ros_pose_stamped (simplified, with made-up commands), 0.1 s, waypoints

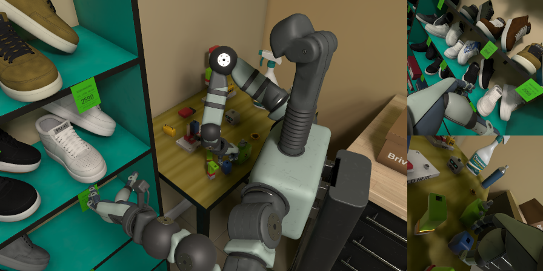R 290 -210 62, 0 0 -100, -48 -87 0, 44, tips 13 11 104, 20 68 106, 6 68 105, -8 34 55. L 375 305 436, 55 -82 -12, -77 -56 30, 81, tips 13 10 103, 18 -89 104, 3 -89 105, -11 -90 102. Base. Camera 8 647 986, 31 -68 -66, -91 -42 1
right_pose: {position: {x: 0.2899, y: -0.2095, z: 0.0621}, orientation: {x: 0.968, y: -0.250, z: 0.000, w: 0.001}}
right_gripper: {position: 0.0441}
right_thumb: {thumb_x: 0.0125, thumb_y: 0.0112, thumb_z: 0.1044}
right_index: {index_x: 0.0200, index_y: 0.0680, index_z: 0.1057}
right_middle: {middle_x: 0.0056, middle_y: 0.0677, middle_z: 0.1052}
right_ring: {ring_x: -0.0082, ring_y: 0.0335, ring_z: 0.0550}
left_pose: {position: {x: 0.3751, y: 0.3047, z: 0.4361}, orientation: {x: 0.705, y: -0.247, z: 0.533, w: 0.398}}
left_gripper: {position: 0.0806}
left_thumb: {thumb_x: 0.0126, thumb_y: 0.0103, thumb_z: 0.1033}
left_index: {index_x: 0.0177, index_y: -0.0890, index_z: 0.1043}
left_middle: {middle_x: 0.0034, middle_y: -0.0895, middle_z: 0.1053}
left_ring: {ring_x: -0.0106, ring_y: -0.0901, ring_z: 0.1021}
base: {forward: 0.0000, left: 0.0000, turn_left: 0.000}

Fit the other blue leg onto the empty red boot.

right_pose: {position: {x: 0.2906, y: -0.2086, z: 0.0402}, orientation: {x: 0.968, y: -0.250, z: -0.001, w: 0.000}}
right_gripper: {position: 0.0436}
right_thumb: {thumb_x: 0.0126, thumb_y: 0.0109, thumb_z: 0.1044}
right_index: {index_x: 0.0200, index_y: 0.0672, index_z: 0.1057}
right_middle: {middle_x: 0.0056, middle_y: 0.0678, middle_z: 0.1052}
right_ring: {ring_x: -0.0082, ring_y: 0.0335, ring_z: 0.0551}
left_pose: {position: {x: 0.3753, y: 0.3043, z: 0.4362}, orientation: {x: 0.705, y: -0.247, z: 0.533, w: 0.398}}
base: {forward: -0.0002, left: 0.0002, turn_left: 0.000}
